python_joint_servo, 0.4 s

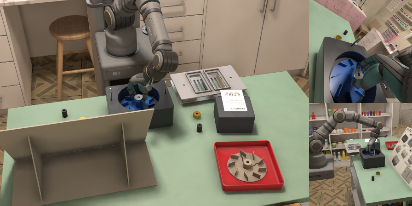R joints -19 41 -16 73 -9 98 147, 472 -3 863, 0 0 -100, -79 -62 0, 29, tips 13 18 104, 20 60 105, 4 59 106. Torso joints 444. Base. Camera 1562 -182 1748, -75 16 -64, 21 98 0
arm.servo_j([-0.330, 0.720, -0.283, 1.276, -0.164, 1.712, 2.562])
arm.gripper.move(0.029)
arm.move_thumb(0.013, 0.018, 0.104)
arm.move_index(0.020, 0.060, 0.105)
arm.move_middle(0.004, 0.059, 0.106)
torso.move(0.444)
base.move(0.000, 0.000, 0.000)

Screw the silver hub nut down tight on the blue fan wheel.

arm.servo_j([-0.438, 0.405, -0.224, 1.754, -0.583, 1.208, 2.053])
arm.gripper.move(0.041)
arm.move_thumb(0.013, 0.012, 0.105)
arm.move_index(0.020, 0.065, 0.105)
arm.move_middle(0.005, 0.065, 0.106)
